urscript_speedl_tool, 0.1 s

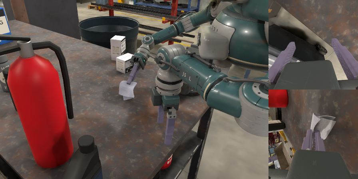R -18 483 842, -38 57 -72, 27 82 51, 4. L 91 429 471, 0 100 0, -13 0 99, 80. Camera 1440, 0 53 85, 100 -1 0

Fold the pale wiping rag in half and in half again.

speedl(in_tool([0.001, 0.047, -0.015, 0.00, 0.00, 0.00]), a=5) # right
rq_move(235) # right
speedl(in_tool([0.000, 0.000, 0.000, 0.00, 0.00, 0.00]), a=5) # left
rq_move(0) # left
